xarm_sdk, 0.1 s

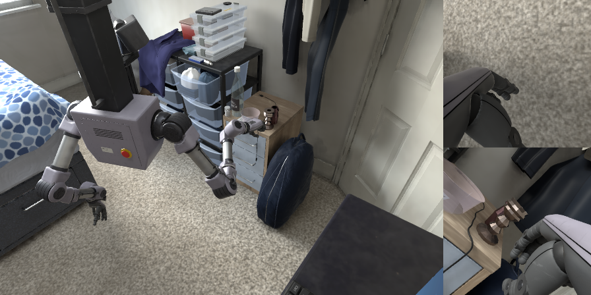R 475 -490 641, 32 -40 -86, 79 -39 47, 31, tips 15 24 124, 23 70 125, 5 70 125, -11 40 66, -27 37 60. L -66 324 268, -65 -13 -75, -72 -23 66, 96, tips 15 12 123, 26 -105 124, 5 -106 125, -16 -106 122, -40 -102 103. Base. Camera -755 -666 1579, 73 24 -64, 28 -96 -4
right.set_servo_cartesian([474.7, -490.2, 641.5, 151.2, 11.5, 57.8])
right.set_gripper_position(273)
right.move_thumb(15.1, 24.0, 124.1)
right.move_index(22.5, 69.8, 125.2)
right.move_middle(5.0, 69.7, 125.2)
right.move_ring(-11.3, 40.2, 66.3)
right.move_little(-27.0, 37.3, 59.6)
left.set_servo_cartesian([-66.1, 323.6, 267.9, 138.6, 3.0, -75.1])
left.set_gripper_position(850)
left.move_thumb(15.0, 12.0, 123.1)
left.move_index(25.9, -105.4, 124.4)
left.move_middle(5.0, -106.2, 125.3)
left.move_ring(-16.1, -106.4, 121.7)
left.move_little(-39.7, -102.0, 103.2)
base.move(0.0, 0.0, 0.0)

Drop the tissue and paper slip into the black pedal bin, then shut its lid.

right.set_servo_cartesian([478.3, -473.4, 625.2, 151.0, -1.0, 53.8])
right.move_thumb(15.0, 24.1, 124.1)
right.move_index(22.9, 70.5, 125.5)
right.move_middle(5.0, 69.9, 125.1)
right.move_ring(-11.6, 40.2, 66.4)
right.move_little(-26.5, 37.4, 59.7)
left.set_servo_cartesian([-65.9, 323.6, 267.6, 138.6, 3.0, -75.1])
base.move(0.0, 0.1, 0.0)
